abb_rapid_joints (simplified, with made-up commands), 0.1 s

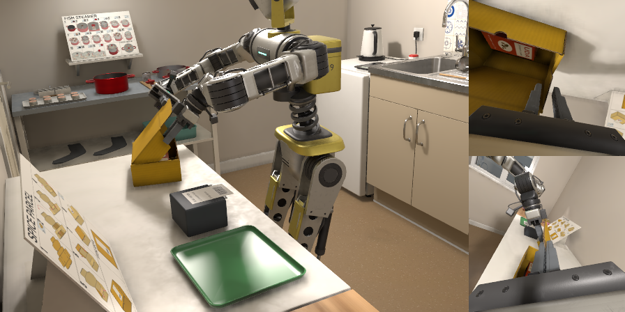R joints 43 68 -62 101 -9 55 30, 415 -159 1056, 10 99 1, 72 -8 68, 2. L joints 84 26 -99 123 -146 86 99, 445 33 994, 69 -9 -72, 9 100 -4, 22. Torso joints 461. Base. Camera 612 1445 1434, -24 -91 -34, -96 28 -6
T_ROB_R: MoveAbsJ [43.0,68.1,-62.4,100.7,-8.9,54.6,30.0], v10, fine, tool0;
T_ROB_R: g_MoveTo 1.7;
T_ROB_L: MoveAbsJ [83.5,26.2,-98.9,123.5,-145.7,86.3,98.5], v10, fine, tool0;
T_ROB_L: g_MoveTo 22.3;
Set_torso [460.9];
Set_base [0.0,0.0,0.0];

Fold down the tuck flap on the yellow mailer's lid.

T_ROB_R: MoveAbsJ [43.2,68.0,-62.6,100.7,-9.2,54.5,30.3], v10, fine, tool0;
T_ROB_R: g_MoveTo 0.1;
T_ROB_L: MoveAbsJ [85.9,34.0,-98.2,128.6,-141.6,82.4,91.5], v400, fine, tool0;
T_ROB_L: g_MoveTo 27.3;
